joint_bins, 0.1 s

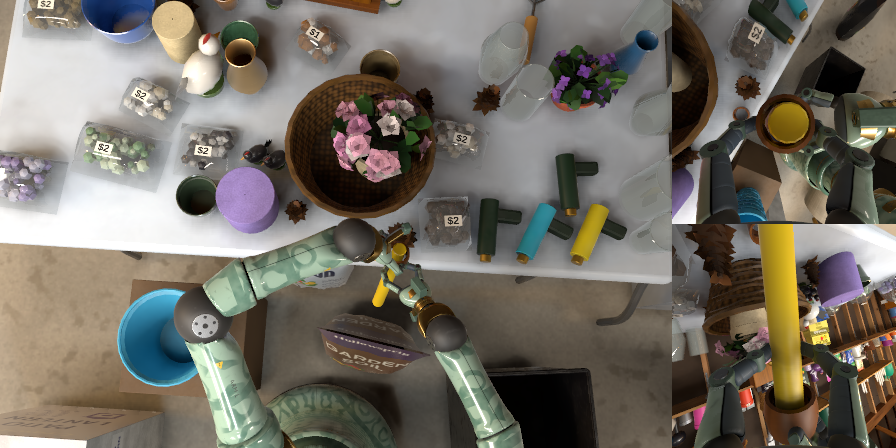R joints 101 -6 -94 70 103 -27 -88, 444 268 204, 16 85 -50, -94 28 18, 15, tips 0 -12 95, 0 14 95. L joints -17 122 27 96 -51 60 -89, 451 280 256, 34 -29 -89, -31 -93 19, 37, tips 0 25 96, 0 -23 96. Torso joints 265. Camera 259 225 1389, 13 14 -98, 75 -66 0

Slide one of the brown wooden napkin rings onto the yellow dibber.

128 128 128 128 128 128 128 2 128 128 128 128 128 128 127 126 126 132 125 124 129 69 128 128 128 128 128 128 128
